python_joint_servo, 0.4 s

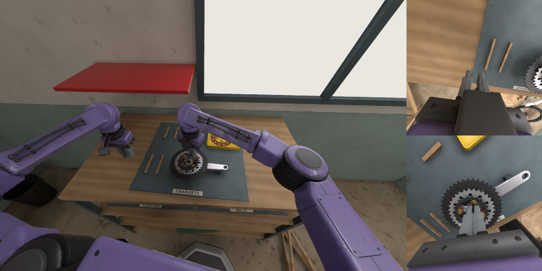R joints 90 -9 94 65 -53 -115 -51, 471 142 113, 0 0 -100, -28 -96 0, 4. L joints 95 92 91 120 -47 -118 75, 398 406 123, 0 0 -100, 13 -99 0, 16. Torso joints 729. Base. Head 13 46. Camera 129 18 597, 68 15 -72, 22 -98 0
right.servo_j([1.579, -0.159, 1.643, 1.137, -0.930, -2.009, -0.898])
right.gripper.move(0.004)
left.servo_j([1.664, 1.600, 1.589, 2.089, -0.826, -2.056, 1.316])
left.gripper.move(0.016)
torso.move(0.729)
base.move(0.000, 0.000, 0.000)
head.move(0.220, 0.800)

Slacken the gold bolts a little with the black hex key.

right.servo_j([1.573, -0.155, 1.638, 1.146, -0.937, -2.000, -0.899])
right.gripper.move(0.000)
head.move(0.218, 0.801)
